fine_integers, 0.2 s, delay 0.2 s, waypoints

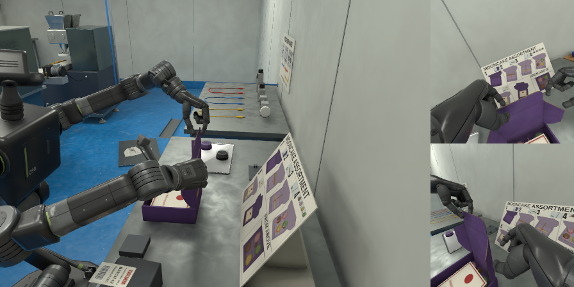R 657 -125 208, -11 72 -68, 88 39 27, 20, tips 15 22 124, 15 71 126, 6 43 74, -10 40 66, -22 39 60. L 653 35 279, 13 -34 -93, -99 0 -14, 6, tips 15 -32 124, 15 -62 125, 6 -44 75, -10 -40 66, -21 -39 60. Base. Camera 782 -867 656, -7 91 -42, 100 9 2
65668,-12497,20753,-12499,-21655,-8482,2008,1459,2229,12396,1546,7133,12557,623,4340,7394,-988,4015,6595,-2167,3899,5967,65320,3540,27935,20657,-21078,5074,584,1499,-3179,12433,1537,-6170,12518,618,-4357,7477,-998,-4029,6633,-2139,-3913,5968,0,0,0

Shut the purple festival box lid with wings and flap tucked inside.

65684,-12519,20816,-12500,-21659,-8488,2036,1453,2208,12396,1475,7162,12481,612,4358,7314,-990,4016,6598,-2127,3903,5932,65275,3549,27103,20647,-21082,5075,627,1500,-3159,12437,1531,-6238,12534,578,-4344,7462,-1032,-4074,6515,-2114,-3907,5966,59,-34,-1
